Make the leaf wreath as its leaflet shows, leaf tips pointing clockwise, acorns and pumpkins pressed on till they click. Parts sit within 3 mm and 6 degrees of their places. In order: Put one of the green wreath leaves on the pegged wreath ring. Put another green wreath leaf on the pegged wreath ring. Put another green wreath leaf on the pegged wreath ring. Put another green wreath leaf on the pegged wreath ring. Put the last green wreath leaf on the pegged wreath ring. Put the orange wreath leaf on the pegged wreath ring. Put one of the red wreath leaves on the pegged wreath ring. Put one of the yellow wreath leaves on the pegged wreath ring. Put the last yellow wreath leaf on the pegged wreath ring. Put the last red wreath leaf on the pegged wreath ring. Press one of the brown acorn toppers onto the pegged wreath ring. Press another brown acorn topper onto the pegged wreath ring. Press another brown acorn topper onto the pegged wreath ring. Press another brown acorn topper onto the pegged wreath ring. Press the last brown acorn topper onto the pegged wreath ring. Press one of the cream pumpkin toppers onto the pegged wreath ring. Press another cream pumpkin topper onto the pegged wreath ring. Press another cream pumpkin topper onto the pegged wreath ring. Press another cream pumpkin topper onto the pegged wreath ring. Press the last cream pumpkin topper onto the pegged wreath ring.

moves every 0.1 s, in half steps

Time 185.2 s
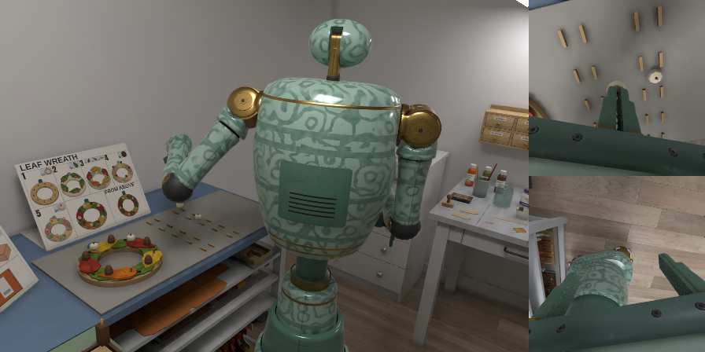C520 R616692606500600501597500475110e613637534 L428662606501600500588499548004e443618536

L464502389e537490412
L471502386e547490414
L478502384e554488418
L486502384e559486421
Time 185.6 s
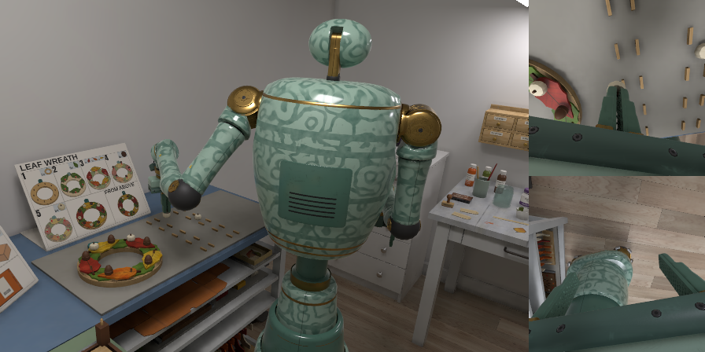C520 R616692606500600501597500475110e613637534 L422662583501600500588499548004e452616518

L490502383e564484427
L496504384e571484434
L501506383e577484442
L506510386e579486451
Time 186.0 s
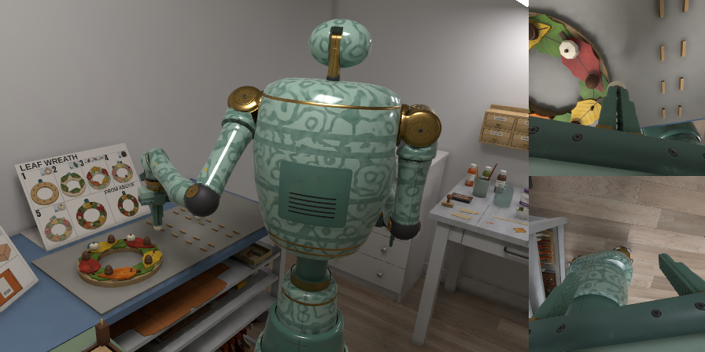C520 R616692606500600501597500475110e613637534 L421663558501600500588499548004e467613504

L509518393e574488464
L508528424498500500500e557498483
L504532456e537508498
L502522482
